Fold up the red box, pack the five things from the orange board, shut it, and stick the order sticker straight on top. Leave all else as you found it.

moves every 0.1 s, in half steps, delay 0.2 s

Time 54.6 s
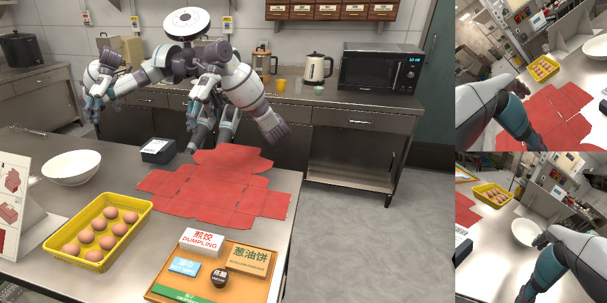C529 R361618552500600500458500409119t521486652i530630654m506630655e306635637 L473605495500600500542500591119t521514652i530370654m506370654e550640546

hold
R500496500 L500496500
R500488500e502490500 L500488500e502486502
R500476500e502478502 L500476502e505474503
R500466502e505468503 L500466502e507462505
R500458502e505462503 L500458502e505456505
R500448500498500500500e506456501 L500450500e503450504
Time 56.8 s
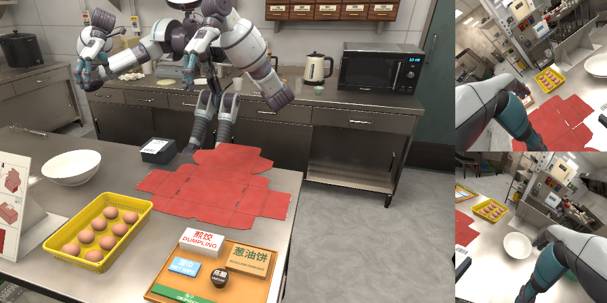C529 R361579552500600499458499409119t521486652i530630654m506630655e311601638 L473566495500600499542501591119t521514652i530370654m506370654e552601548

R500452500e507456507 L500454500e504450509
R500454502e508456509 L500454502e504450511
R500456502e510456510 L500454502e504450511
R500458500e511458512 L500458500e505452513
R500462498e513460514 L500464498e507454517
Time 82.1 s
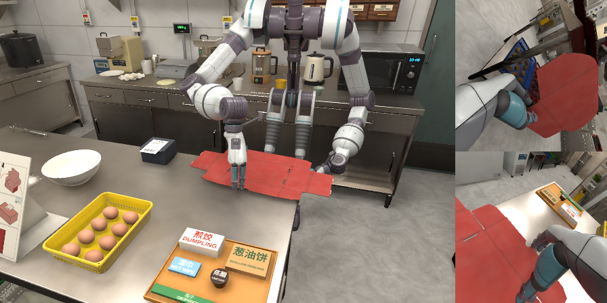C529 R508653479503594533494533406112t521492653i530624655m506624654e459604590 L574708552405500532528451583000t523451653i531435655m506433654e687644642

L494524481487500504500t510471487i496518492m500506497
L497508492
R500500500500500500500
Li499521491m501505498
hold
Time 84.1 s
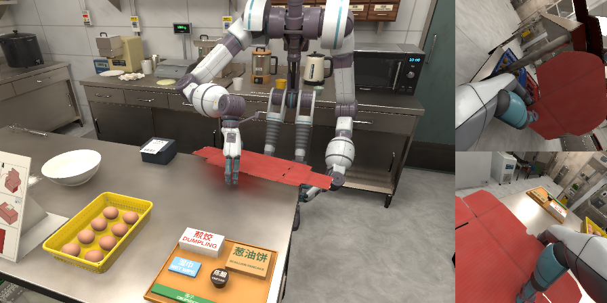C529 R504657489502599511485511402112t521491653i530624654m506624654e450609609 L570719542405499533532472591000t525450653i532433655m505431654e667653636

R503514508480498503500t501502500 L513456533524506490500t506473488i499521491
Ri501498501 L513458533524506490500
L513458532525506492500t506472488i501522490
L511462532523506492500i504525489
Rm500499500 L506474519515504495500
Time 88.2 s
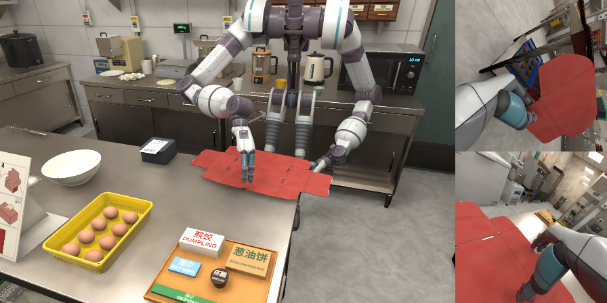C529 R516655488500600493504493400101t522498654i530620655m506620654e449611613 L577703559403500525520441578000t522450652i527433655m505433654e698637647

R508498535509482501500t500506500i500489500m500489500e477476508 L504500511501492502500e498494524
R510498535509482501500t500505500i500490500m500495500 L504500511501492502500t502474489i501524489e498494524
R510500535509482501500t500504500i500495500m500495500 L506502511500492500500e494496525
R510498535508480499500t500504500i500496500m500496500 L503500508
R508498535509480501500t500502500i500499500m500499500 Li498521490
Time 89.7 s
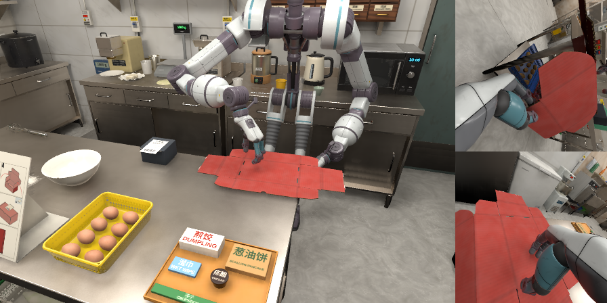C529 R522653515494599510550512414063t521516653i530600655m506600654e438600619 L578703562401500516513441580000t524451653i539436655m505432654e697635656

Li493515494
Lt502474489i496520491
L499500498500502500500
L498500494500506500500
L497500491500510500500
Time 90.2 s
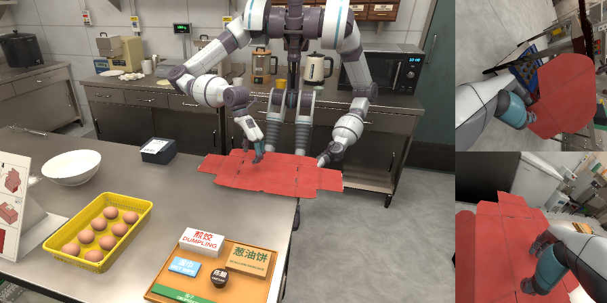C529 R522653516494599511551512415063t521516653i530600655m506600654e438600619 L578702562401500516513441580000t521450653i532433656m505432654e697635656

L497500491498510501500
L497500492498510501500
L497500492500508500500
L497498491500508500500
R500504500 L497500492500508500500
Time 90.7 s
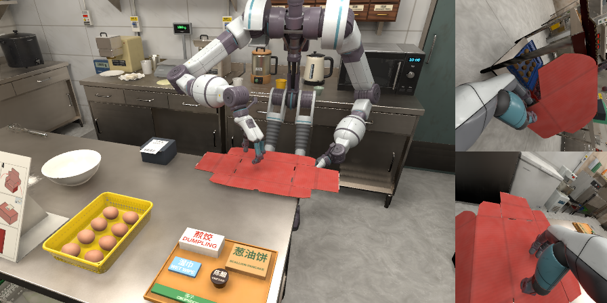C529 R522653515494599511551512415063t521516653i530600655m506600654e438600619 L578703561403500523519441579000t522451653i534434655m505432654e698636650

R500522500 L499500496500506500500t503474489
R500540500
R500546500 L500500500
R500536500
R501524502
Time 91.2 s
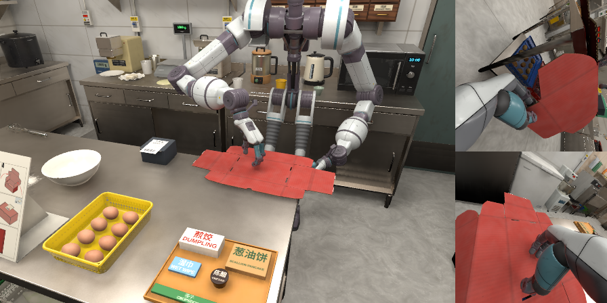C529 R522658515494599511551513415063t521516653i530600655m506600654e439602619 L577703559404500528523441577000t522451653i534434655m505432654e699636645

R499524504i500503500m500501500
Lt504474489i494521490
Ri501505501
Rm500502501
Ri501506501 Li491518491
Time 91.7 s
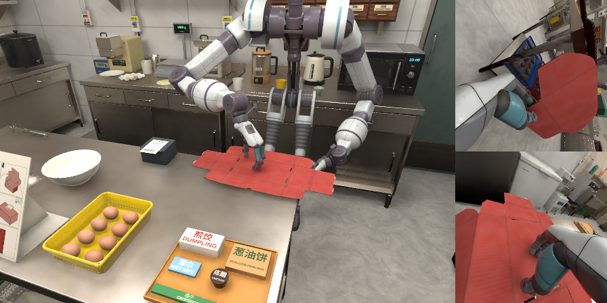C529 R523660515495600508551510414062t521516653i529597654m506599654e440603621 L577702560404500528523441577000t522451653i534434655m505432654e699636645

Ri501507501m500502501 L499498496498500501500
Rm500502501 Lt502479492i491517492m501506497
Ri501507501m500503501 Lt501493498i499505498m500502499
Ri501508501 Lt501501500i504501500m500499500
R499522503 Lt502501500
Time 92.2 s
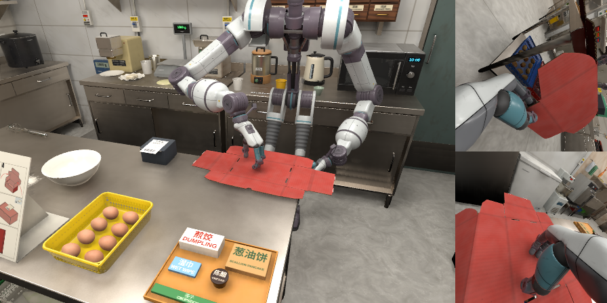C529 R523660515496600508551509414062t521516653i529598654m506600654e439603621 L577702560404500528523441578000t523451653i534435655m506432654e699636645

Ri502509501 Lt501501500i503501500m500499500
Lt501500500i501500499m500498500
Ri502510501 Lt500502500i500496499m500496500
Lt499506499i496486500m500493500
Rm499503501 Lt499510499i493485499m500492500
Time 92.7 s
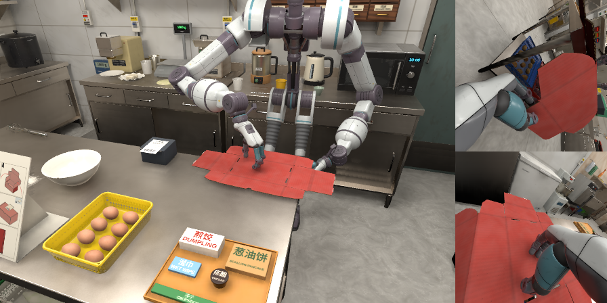C529 R522660515495600508551509414062t521516653i530598654m506600654e439603621 L578702560404500528523441578002t523454653i539434655m506431654e699636646

Ri501511501 Lt499507500i493491500m500495501
Lt499503501i496499500
Li497503500
Ri501512501m500503501 L506500494500502500500t499501500i498500500m500497500
L534500482500506500500t500505500i498495500m500493500
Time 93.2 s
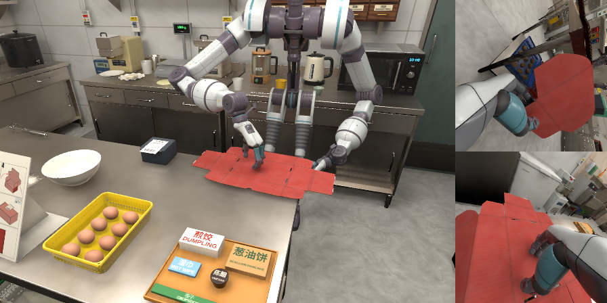C529 R522660515496600508551509414063t521516653i530599654m506601654e439603621 L577702560404500528523441578022t522463653i532420655m505423655e699636646

L565500467500510500500t500509500i499491500m500490500
Ri502512501 L583498459500512500500t500511500i500489500m500489500
Ri502513501m499502501 L586490454499512498500t500511500i500489500m500489500
L578470450498512494500t500511500i500489500m500489500
Rm499501501 L571448447494512489500t500512500i500489500m500489500e569450443
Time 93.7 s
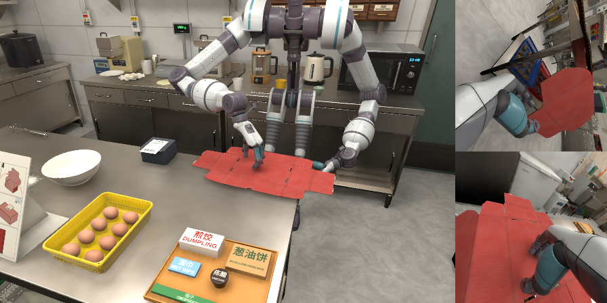C529 R522660515496600508551509414063t521516653i530599655m506601655e439603621 L588702555406500533527442577037t521470654i530413654m505413655e703634641

Ri501514500 L559426444490512484500t500512500i500489500m500489500
L548416443489512480500t500512500i500489500m500489500
Ri501515499 L534406444489516479500t500512500i500489500m500489500
Rm501500500 L519402443488520477500t500512500i500489500m500489500
L505400446485524475500t500512500i500489500m500489500
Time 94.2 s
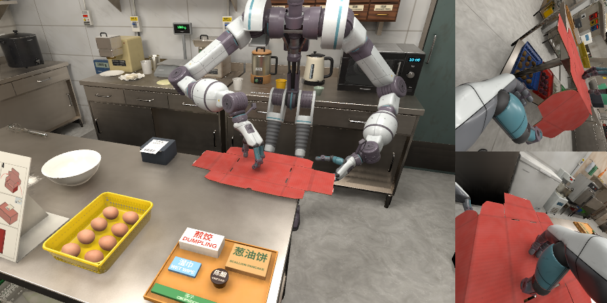C529 R522659515496600508551509414063t521516653i530598655m505602655e439603621 L606688543410513542528443577072t521488654i530396655m505396655e721621627

Ri501514499m501500500 L492404452485526474500t500511500i500489500m500489500
L483408457487526473500t500509500i500491500m500490500
L480412458487526475500i500494500
L478414459487526475500
Ri500513500m500499500 L474414460487528475500
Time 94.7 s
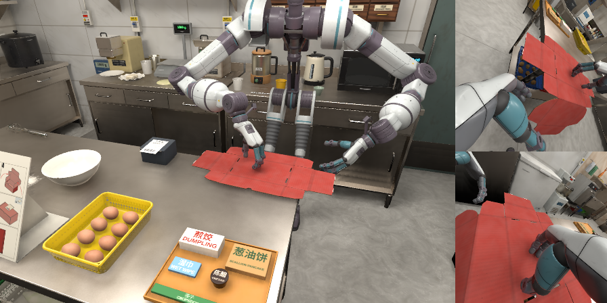C529 R522660515495600508551509414065t521516653i530601654m506601654e439603621 L608664531426538556531446578107t521506654i530378655m505379655e734600601

L471422459488526477500e469504422
L469432458489524479500e456522426
Rm500499501 L464444455490522478500
Ri500513501 L460450450489522479500
L455462448489522480500
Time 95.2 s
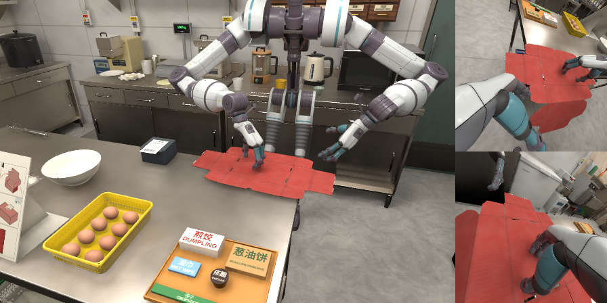C529 R522660515495600508551509414064t521516653i530601654m506601654e439603621 L602645522450558565537447576112t521508654i530376655m505376655e730596580

L444472441491522480500
Rm501499500 L436478435491522480500
L427484428489522479500
Ri501513500 L421488421489522479500
L415492417489524479500
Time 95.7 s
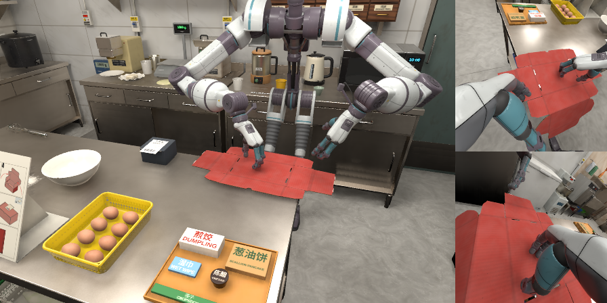C529 R522659515495600508551509414064t521516653i529601655m505601655e439603621 L592636511472570566541447574112t521508654i530376655m505376655e710603556

Rm499500500 L415494417488524477500
L415494417486524477500
L415494417486524477500
L414498421487522479500
Ri501512499 L413502424487522479500
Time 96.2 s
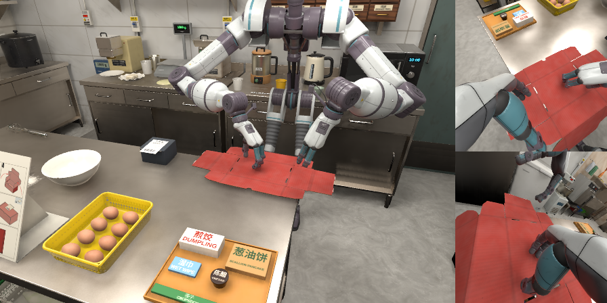C529 R522660515496600508551509414064t521516653i530601655m506600655e439603621 L571632489503579561546445569112t521508654i530376655m505376655e677604532

R499526503500500500500 L412510428487520481500
R497528505492500496500e494504525 L411518435488518483500
R498528507486500496500m500502500 L409532450492514488500
R498526507484500497500 L410544465493510492500
R500522506484500501500i500508501 L425558479494506496500
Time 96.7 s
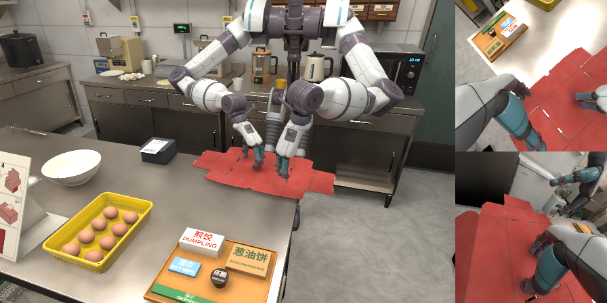C529 R522660515498600504551504414064t521516653i530602654m506599654e438603624 L550633470528581551549442566112t521508654i530376655m505376655e645594517

R500522506481500506500t500502500i499500500m500501501 L447564486495504497500
R501522504485500507500t500506500i499491500m500500501 L472564493
R499522503t501512500i499486500m500498501 L489562498e492516509
Rt501517499i500484500m500496501 L497546499
Rt501516499i500488500m500497500 L499526498
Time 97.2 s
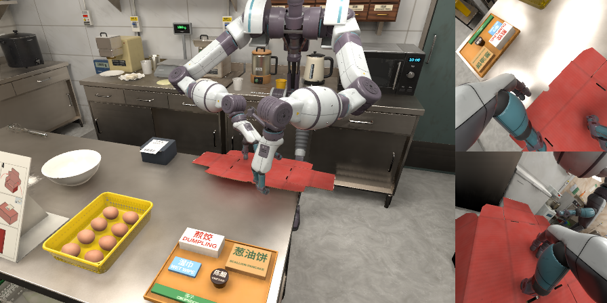C529 R523661516497599487551490415069t521515653i530611654m505599653e437605633 L534644464536581546549442565112t521508654i530376655m505376655e625593516

Rt501511499
Rt500503500m500499500
Rt500499500i500497500m500501501
Rt500496500i500498500m500502501
Rt500495500i500499500m500503501
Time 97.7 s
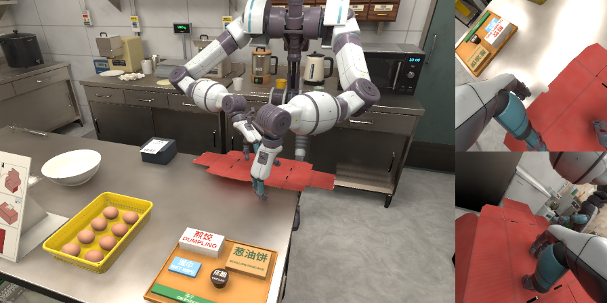C529 R523661516497599486552489415053t522524653i530600654m505597653e437605633 L534650465535582546549442565112t521508654i530376655m505376655e625595517

Rt500495501 L501506496
Rt500494501
Ri500500501 L499506498
hold
Rt500493501i500501500m500504501
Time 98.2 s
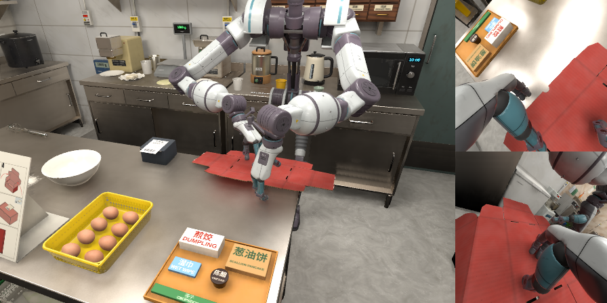C529 R523661516497599486552489415054t522523652i530600654m505596653e437605633 L534650464535582546550443565112t521508654i530376655m505376655e625595517

L500504500
L508502516
L515502533500502500500
L519502544
R496522501504502499500 L519500542
R496522499511502496500 L512498528
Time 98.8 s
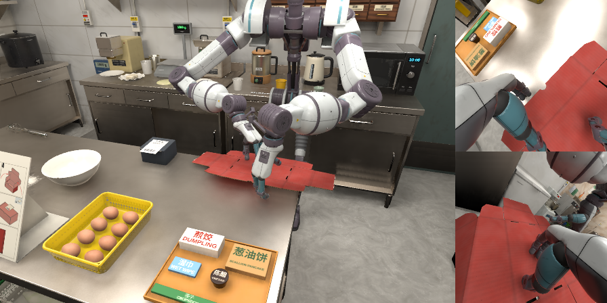C529 R523661516497599486552490415055t522523653i530600654m505598653e437605633 L535650468535582545550443565112t521508654i530376655m505376655e629597518

R495522497520500495500 L505500515
R494522494525500498500 L501500508i501504501
R494520496526500502500 L500498506i501505502
R497518497526502508500 L500496506i502506502
R497516497523502513500i500500501 L500494506i502507502
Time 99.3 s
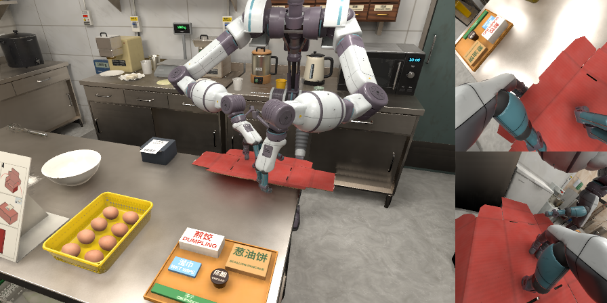C529 R523661515500600495551496414057t522520653i530599654m506598653e437604629 L538649474534582545550443566114t521508654i529372654m505376655e635599519

R497516499519500513500t500498500i500500501m500503502 Li502508502
Rm500504501 Li502507501
Rt500499500i499501501m500504501
Rm500505501 Li501505501
Ri499502501 L499498504498502501500
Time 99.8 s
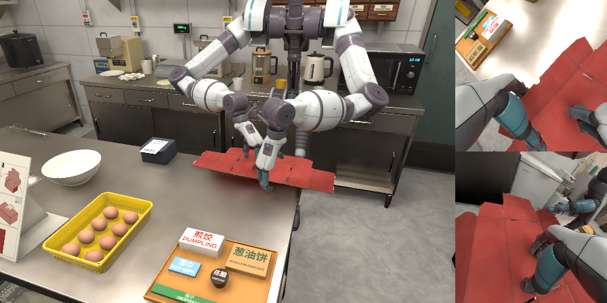C529 R523660515496600508551509415062t521516654i530599654m506598654e439602621 L539648475535582545550443565112t521508654i530376655m505376655e635599519

Rm500505501 L508488516490500508500
L517476532480498515500
L524474547474500522500
L527478554472500522500i501504501
Rm500506502 L526490557474500522500e598524534
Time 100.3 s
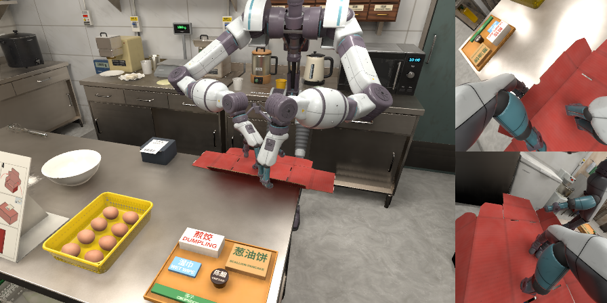C529 R523659515496600508551509415063t521516653i530600655m506599654e439602621 L540646478530587540551450570112t521508654i530377655m505376655e642601521

L526498559474502522500
L526510559474502522500
L527518561474500522500i499503501
L525526561475500519500
R496524501506502504500 L523528556479502518500
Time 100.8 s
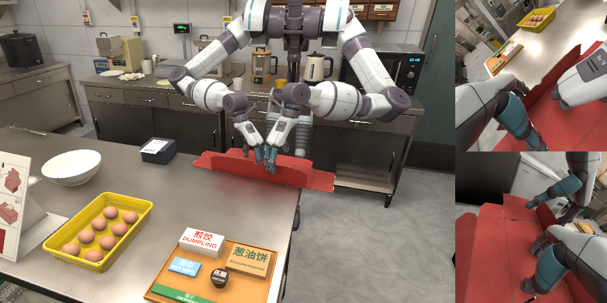C529 R523659515496600508551509415064t521516653i530600655m506600654e439602621 L546644491512598515558480579112t521508654i531376654m505376655e666608530

Ri499502500 L514522535487502511500i500507502
L503510509497502503500
R494522502m501505501 L488494477510500492500
L478484453522500484500i500509502e445474449
L473478439527500480500i500507501e426466438
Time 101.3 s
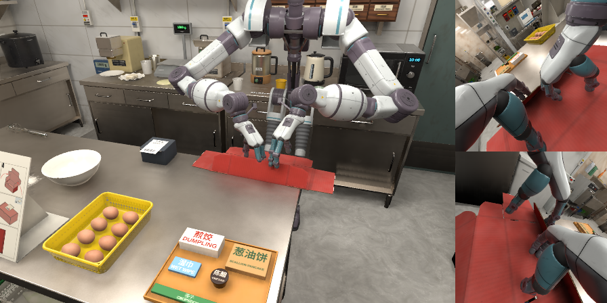C529 R523660515496600507551509414064t521515653i530600655m506601655e439603621 L550648501500600499559500580113t521508654i530373654m505376655e679613541

R496522501 L472484438529500480500e422466444
L473490439527500480500i500502500e418472452
Rm500504501 L474490441526502483500i500499500m500501500e425472458
L478480440519510500500t500497500i500497500m500504500e459476472
L485462436511520520500i500496500
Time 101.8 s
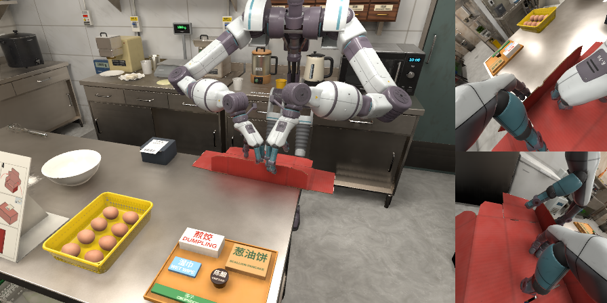C529 R523660515496600508551509414065t521515653i530600654m506601655e439603621 L545643489515597521557475578109t521508654i530381655m505376655e662606528

Ri498502501 L493458437504524530500t500497499i500497499m500504499
L497460440503524535500t500497499i500498499m500504499
L502470449505524534500t500498500i500501500m500501500
Rm500503501 L507478453505524534500t500488501i500509501m500505500
L514484459505524534500t500499500i500503500m500501500
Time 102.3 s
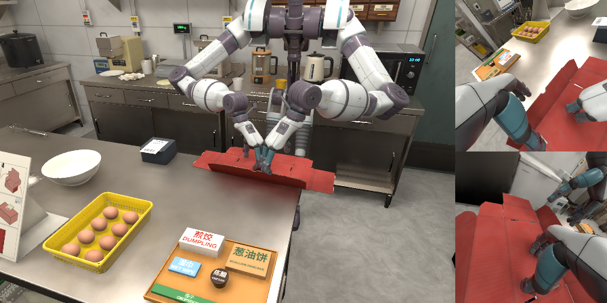C529 R523660515496600508551509414065t521515653i529600655m506602655e439603621 L541635475507596529573476564105t521504653i530377655m505381654e658601523

L518488464505524534500i500503499
Rm500502501 L521490468507524533500
Ri500503500 L519492468506524532500
L518492466506524532500
L516494467506524532500
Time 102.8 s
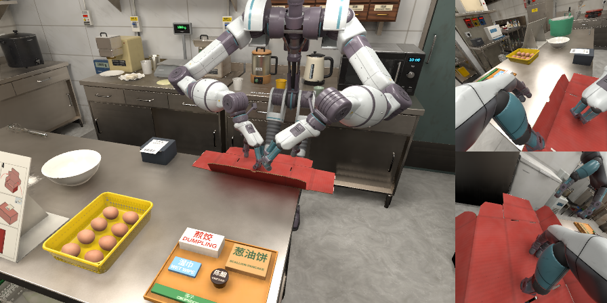C529 R523660515496600508551508414065t521515653i529600655m506602655e439603621 L543630467488593533588495547098t521500653i530382655m505383654e662603526

Rm499501501 L517498469506524532500
L513504470506524532500
Ri500504500 L508516474508524531500
L504530475508524531500
L499550479506526530500
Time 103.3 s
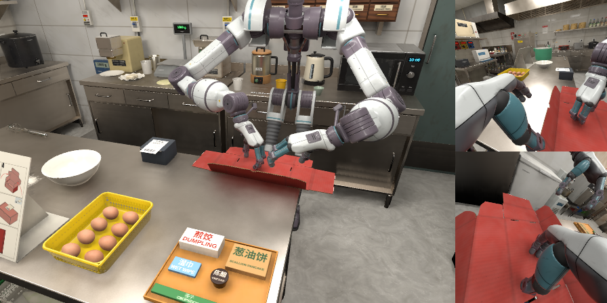C529 R523660515496600507551509414064t521515653i529600655m506601655e439603621 L548627459469584544594522525099t521501653i530382654m505383654e657606526

L497562484506526530500
Rm499501500 L494564487506522525500
Rm499500500 L492560490505518521500
L491552492504516518500
L494534496
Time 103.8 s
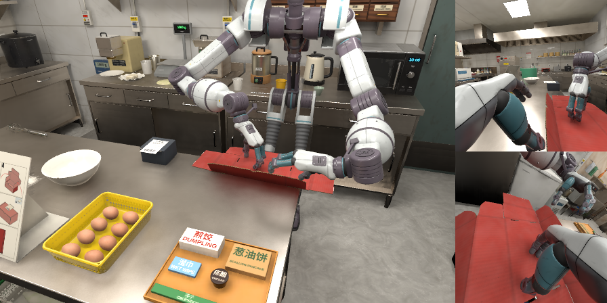C529 R523660515496600507551509414064t521515653i529600654m506601655e439603621 L548636455458572555589545508099t521501653i530382654m505383654e638606523

L497514497500506500500
hold
Ri500504501m500500501
L501508502
Ri500505501 L507530515502500499500
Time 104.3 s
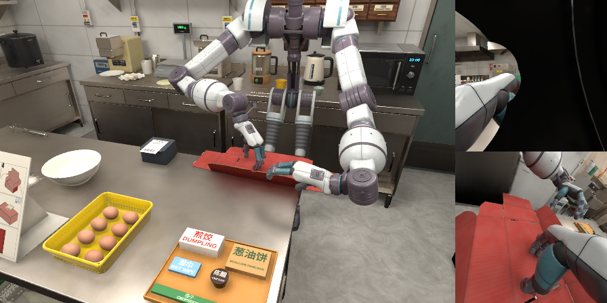C529 R523660515496600508551509414065t521515653i530600654m505601654e439603621 L547644454456566560584555501099t521501653i530382654m505383654e626599519

L518550528504500499500
Ri500505500m500499501 L525546538
L527518542
L524486551499498504500e589564552
L515464558499494509500
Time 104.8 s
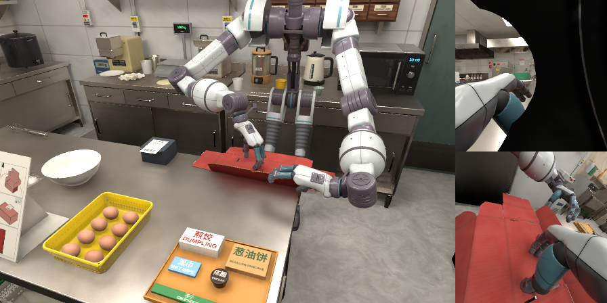C529 R523660515496600508551508414064t521515653i530600655m506601655e439603621 L550651460457566561584553502099t521501653i530382654m505383654e631607524

L500452568494494515500
L478452571489494518500
L452464565485496518500t502500500
Ri499506500m500499500 L433482557484496516500t503499501
L420504538484498514500
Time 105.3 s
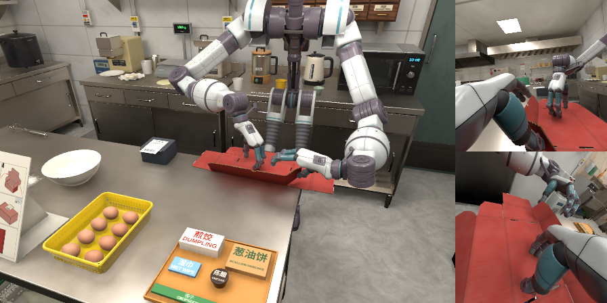C529 R523660515496600507551509414064t521515653i530600654m506601655e439603621 L551642475450566556580560501100t520503653i530382654m505383654e651622539

L418524519483500512500
L427534497488500508500
Ri499506501 L444538483493500504500t500498500e452496489
L469526483
L493508492
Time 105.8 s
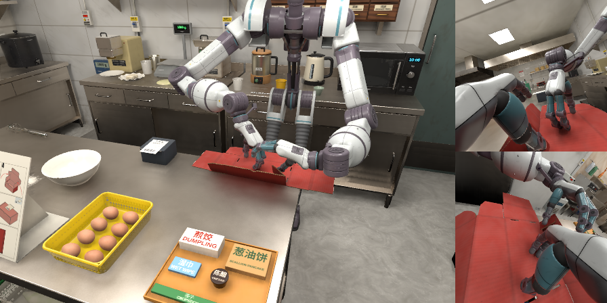C529 R523660515496600508551509414065t521515653i530600654m506601654e439603621 L533643483442568545573568493100t523502654i530382654m505383654e644629545

L527482506503498497500t499500500
L556458509507498496500t498500500
L578454495515500495500
L588462479519502494500t499499500i500503501m500502501
L594484489t499496500i500506501m500506501e564488502
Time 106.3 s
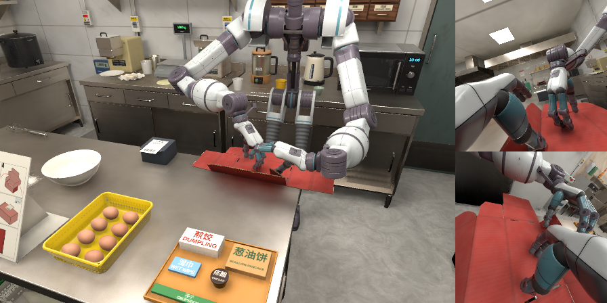C529 R523660515496600508551508414064t521515653i530601655m506600654e439603621 L534642483442568545574567494099t523501654i530382654m505383654e646629544

Rm500501500 L596498516500500500500t500496500i500506500
L594510546489500504500t500496500i500503500
Ri500506500 L591512562482502508500t500499500i500499500m500500499
L587514570478502510500t500493500i500503500m500503499
L587516570478502510500t500499500i500501500m501500500
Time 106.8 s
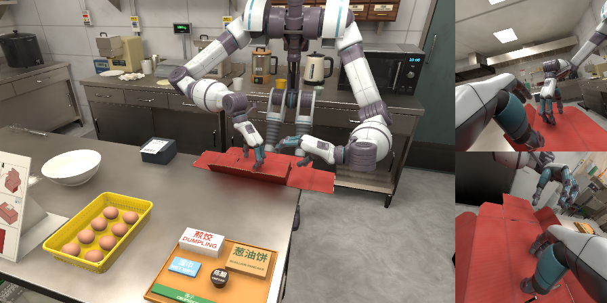C529 R523660515497600508551508414064t521515653i530600655m506600654e439603621 L556637484444567549576565498089t521498654i530388655m505388655e664629549

L587516570478502510500t500497500i500502500m500501500e589508582
L587518570479502511500t500502500i500499500m500499501e585504583
L584526569479502511500m500499500
L576540563480502509500
Ri500505501 L549568545487502506500
